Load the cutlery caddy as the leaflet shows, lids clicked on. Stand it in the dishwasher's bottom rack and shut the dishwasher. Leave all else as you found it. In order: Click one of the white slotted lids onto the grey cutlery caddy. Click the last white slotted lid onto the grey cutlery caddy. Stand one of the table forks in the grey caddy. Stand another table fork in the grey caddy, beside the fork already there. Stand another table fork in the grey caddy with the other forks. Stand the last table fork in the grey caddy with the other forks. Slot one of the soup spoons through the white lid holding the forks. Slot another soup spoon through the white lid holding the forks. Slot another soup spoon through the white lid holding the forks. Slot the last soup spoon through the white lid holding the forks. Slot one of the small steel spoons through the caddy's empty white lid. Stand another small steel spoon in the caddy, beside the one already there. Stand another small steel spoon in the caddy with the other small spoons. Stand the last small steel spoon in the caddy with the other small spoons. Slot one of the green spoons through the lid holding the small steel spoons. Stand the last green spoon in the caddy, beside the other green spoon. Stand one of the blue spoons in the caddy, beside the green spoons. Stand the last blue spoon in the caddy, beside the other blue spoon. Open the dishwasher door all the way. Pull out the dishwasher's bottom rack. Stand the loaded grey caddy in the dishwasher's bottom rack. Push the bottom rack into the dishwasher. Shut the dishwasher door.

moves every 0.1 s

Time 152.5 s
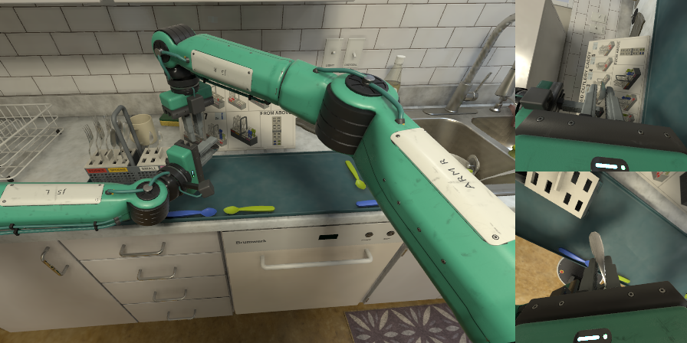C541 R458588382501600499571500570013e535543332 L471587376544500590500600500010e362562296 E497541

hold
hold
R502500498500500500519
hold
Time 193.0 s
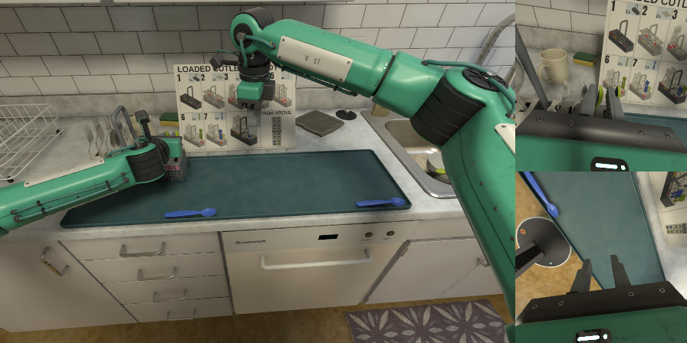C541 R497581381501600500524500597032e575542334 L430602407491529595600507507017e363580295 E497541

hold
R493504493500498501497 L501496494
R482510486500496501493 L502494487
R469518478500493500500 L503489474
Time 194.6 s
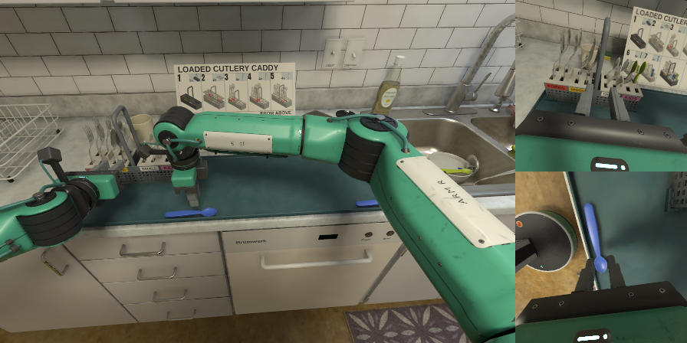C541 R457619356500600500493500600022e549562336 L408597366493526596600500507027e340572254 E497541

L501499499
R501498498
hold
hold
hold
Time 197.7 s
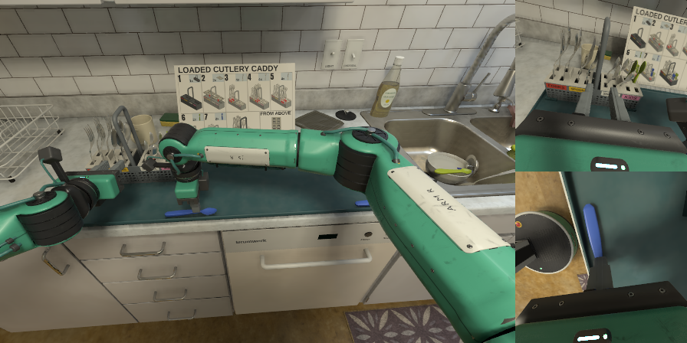C541 R456629357499600499492501600000e547568337 L407597367494526596600500507027e340572255 E497541

R502509503501501499500
hold
R502506496
R502500496
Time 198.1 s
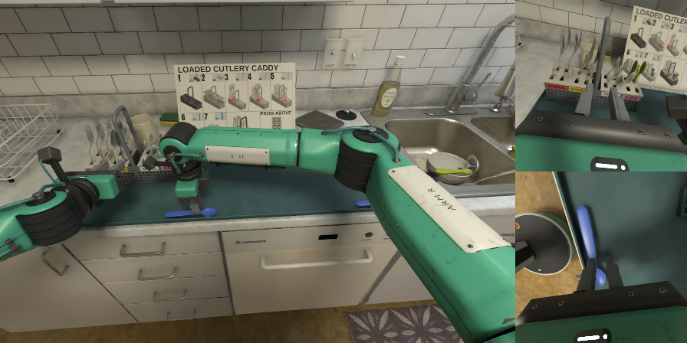C541 R457629357499600500493500600018e548567336 L408597366494526596600500507027e340572255 E497541

R502491496500500499503
R502479497
R502473498500500500503
R502478497
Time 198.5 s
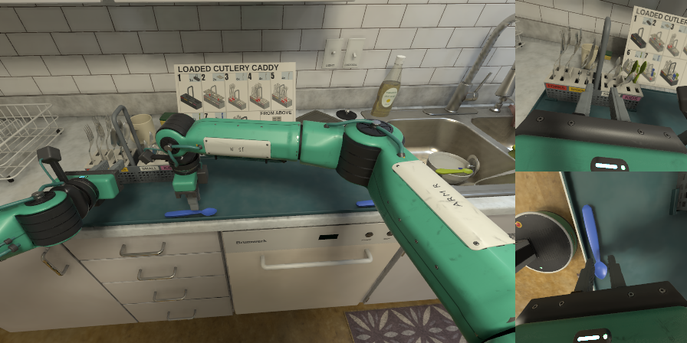C541 R457623356500600500493500600023e548564336 L408597366494526596600500507027e340572254 E497541

R501486498
hold
hold
hold
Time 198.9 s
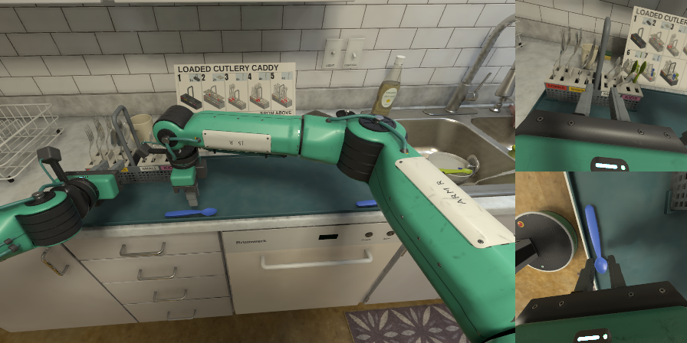C541 R457619356500600500493500600023e548562336 L408597366494526596600500507027e340572254 E497541

hold
R501501499500500502496
R501503499500500506500
R501507499500500510500
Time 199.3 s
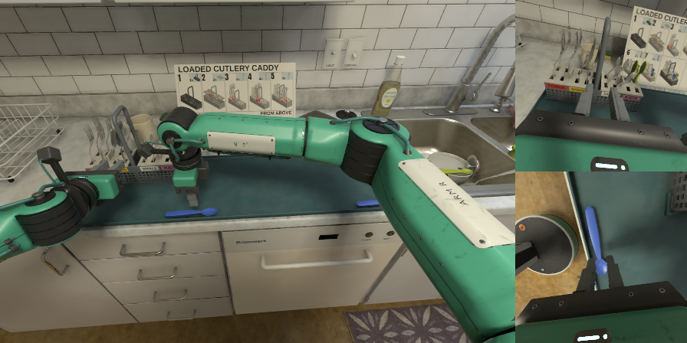C541 R457620356494600500493500600019e550563336 L408597366494526596600500506027e341572254 E497541

R501510499499500514500
R501511499499499515500
R501512499499499514500
R500513499500500510500
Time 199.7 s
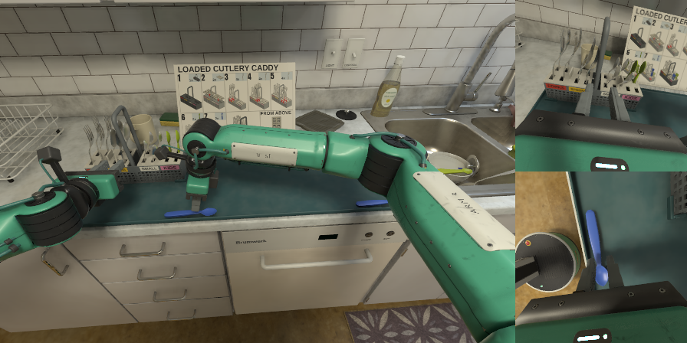C541 R457626356474597498492500600019e561571336 L408597366494526596600500506027e340572254 E497541

R500514499500500506500
R500512499
R500508499500500499500
R501507501501500492500
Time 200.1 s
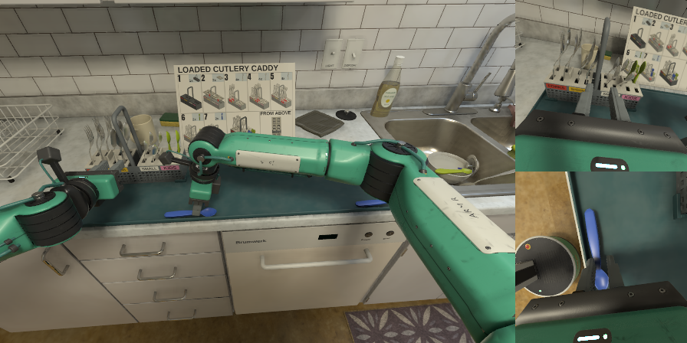C541 R456629356473596498492500600019e562575336 L407597366494526596600500507027e340572255 E497541

R501507503501500484500
R501508503502501480500
R502508503502501481496
R502507502502500489500
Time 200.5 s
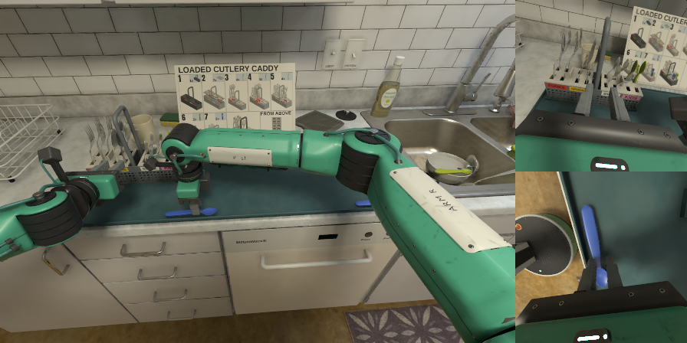C541 R457630357499600499492501600017e549568337 L408597367494526596600500507027e340572255 E497541

R502508502501500496500
hold
R502507503501501500495
hold
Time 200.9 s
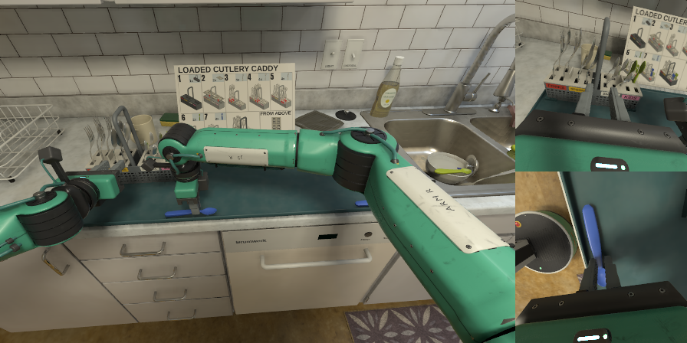C541 R456630357499600499492501600013e547568337 L408597367494526596600500506027e340572256 E497541

R502508503502500499487
hold
hold
hold
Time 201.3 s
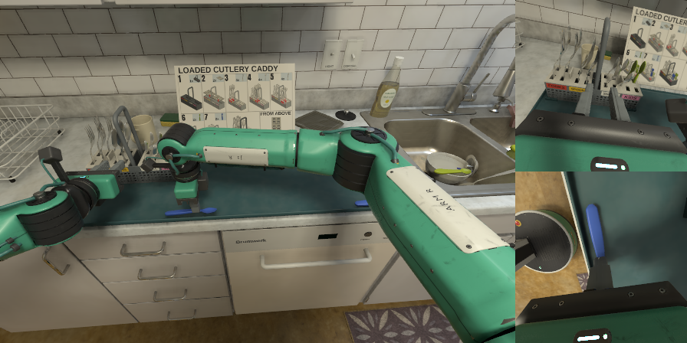C541 R456629356500600499491501600000e547568337 L407597367494526596600500507027e340572256 E497541

hold
hold
R502510506
R502510506502501499519
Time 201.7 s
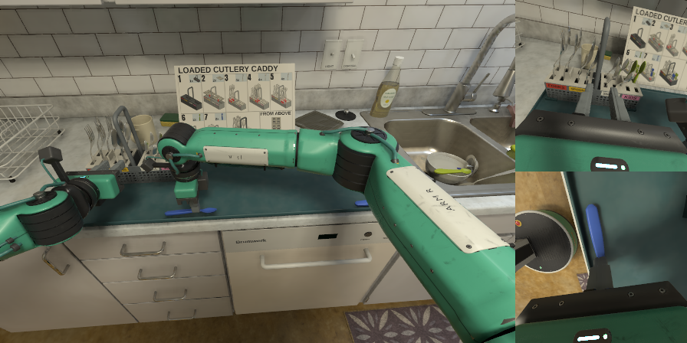C541 R456629357500600499491501600000e547568337 L407597367494526596600500506027e340572256 E497541

hold
hold
hold
R503505499
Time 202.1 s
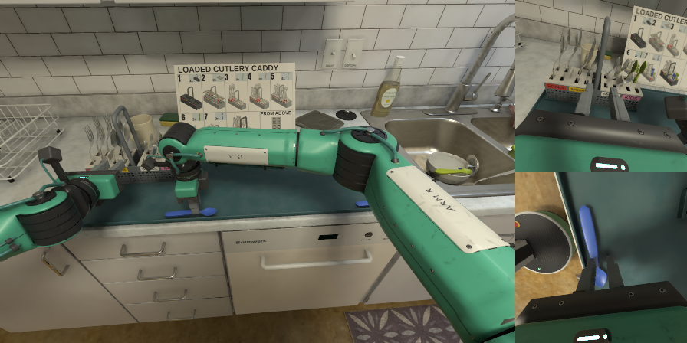C541 R456629357499600500492500600019e547568336 L408597367494526596600500507027e340572255 E497541

R503500499
R502490498
R502478497501501499503
R502472495500500500504
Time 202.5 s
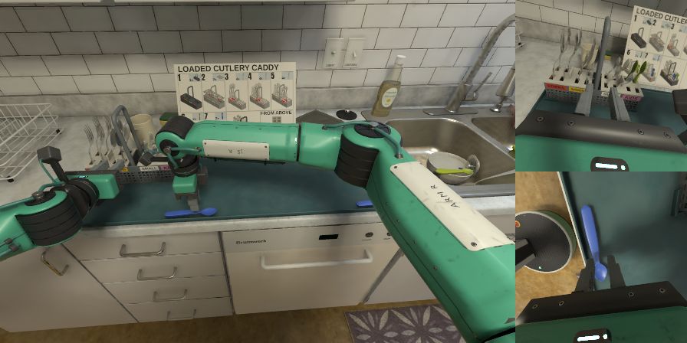C541 R457624356500600500492500600023e547565336 L408597366494526596600500507027e340572254 E497541

R502478494500500500500
R501487496
R501495499
hold
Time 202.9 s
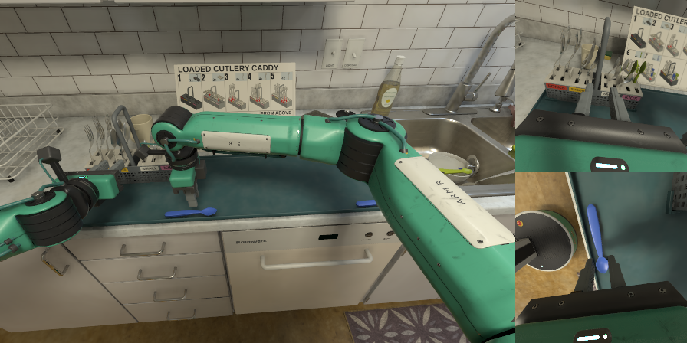C541 R457619356500600500492500600023e548562336 L408597366494526596600500507027e340572254 E497541

hold
hold
R501501498500500503496
R501503499500500506500
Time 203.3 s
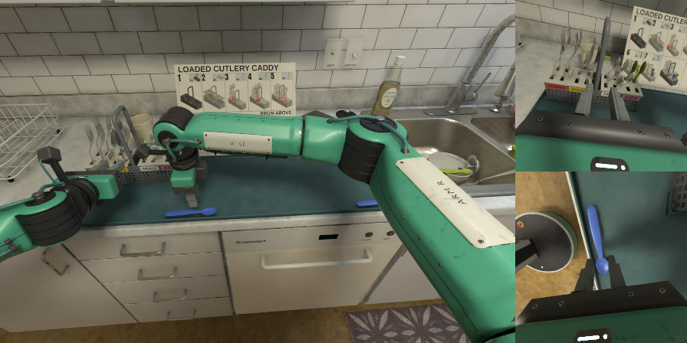C541 R457620355498600500492500600019e549562336 L408597366494526596600500507027e340572254 E497541

R501507499499500510500
R501510499499500514500
R501511499499500515500
R500512499499500514500
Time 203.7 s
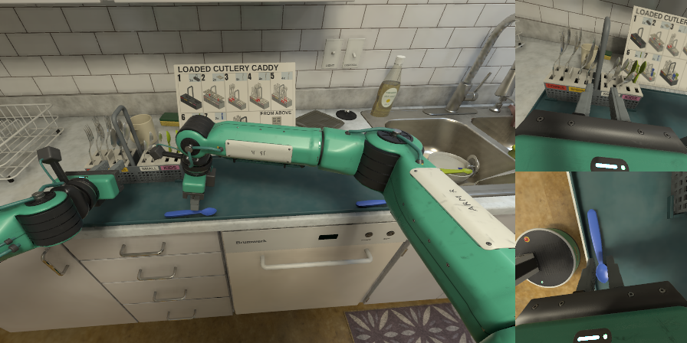C541 R457624355479598499492500600019e558569336 L408597366494526596600500506027e340572254 E497541

R500514499499500510500
R500514499500500506500
R501512499500500503500
R501508499500500500500
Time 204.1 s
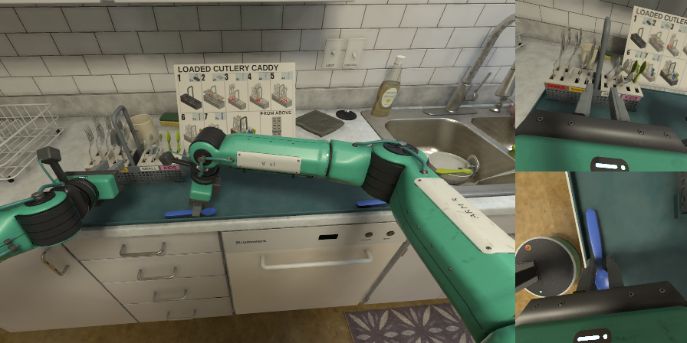C541 R457630355471596498493500600019e563575336 L408597366494526596600500506027e340572254 E497541

R501505500501500492500
R501502501501500484500
R501501500501500481500
R501501500502500482500
